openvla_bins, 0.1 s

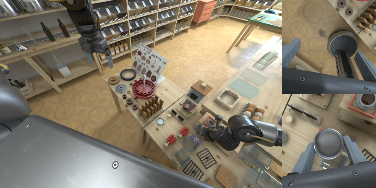R 368 218 637, 10 17 98, 97 19 -13, 57. L -204 -157 524, 0 61 80, 95 26 -20, 110. Base. Camera 831, 0 -60 -80

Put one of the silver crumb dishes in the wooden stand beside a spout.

140 143 122 129 137 140 121 128 128 128 128 128 128 255 128 128 128
